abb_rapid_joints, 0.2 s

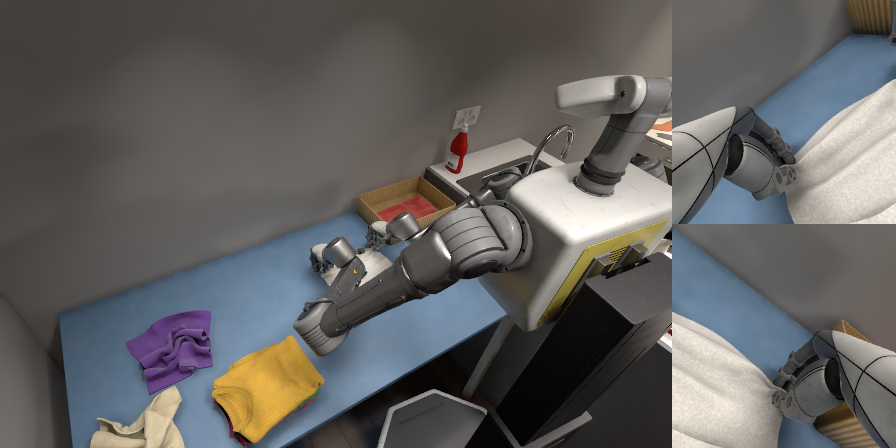R joints 56 14 -101 73 13 -57 104, 625 66 26, 5 1 -100, 99 12 5, 3, tips 18 45 132, 25 64 135, 7 64 135, -11 60 131. L joints 15 40 -50 93 0 -53 69, 591 287 25, 4 0 -100, -99 -11 -4, 1, tips 18 -46 132, 25 -62 135, 6 -64 134, -11 -59 131. Torso joints 906. Base. Camera -290 688 1081, 68 -33 -66, -40 -92 5
T_ROB_R: MoveAbsJ [56.2,13.8,-100.7,73.0,12.7,-56.7,104.0], vmax, fine, tool0;
T_ROB_R: g_MoveTo 2.8;
T_ROB_R: Set_thumb [17.8,44.9,132.3];
T_ROB_R: Set_index [24.6,63.9,134.9];
T_ROB_R: Set_middle [6.9,63.8,134.5];
T_ROB_R: Set_ring [-11.4,60.2,131.2];
T_ROB_L: MoveAbsJ [15.3,40.5,-50.2,93.2,0.2,-52.7,69.2], vmax, fine, tool0;
T_ROB_L: g_MoveTo 1.0;
T_ROB_L: Set_thumb [17.9,-45.6,132.0];
T_ROB_L: Set_index [25.2,-62.1,134.6];
T_ROB_L: Set_middle [6.2,-63.6,134.4];
T_ROB_L: Set_ring [-11.3,-59.2,131.5];
Set_torso [906.1];
Set_base [0.0,0.0,0.0];

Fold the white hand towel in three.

T_ROB_R: MoveAbsJ [56.2,15.4,-100.3,77.6,10.2,-60.3,105.1], vmax, fine, tool0;
T_ROB_R: g_MoveTo 0.0;
T_ROB_R: Set_thumb [19.8,64.7,124.0];
T_ROB_R: Set_index [22.8,50.6,129.7];
T_ROB_R: Set_middle [6.5,57.1,131.5];
T_ROB_R: Set_ring [-11.4,59.4,131.2];
T_ROB_L: MoveAbsJ [13.5,41.7,-49.3,97.3,-1.8,-53.7,69.7], vmax, fine, tool0;
T_ROB_L: g_MoveTo 0.0;
T_ROB_L: Set_thumb [19.9,-64.3,123.1];
T_ROB_L: Set_index [23.1,-49.3,129.5];
T_ROB_L: Set_middle [6.0,-57.9,132.0];
T_ROB_L: Set_ring [-11.3,-59.1,131.5];
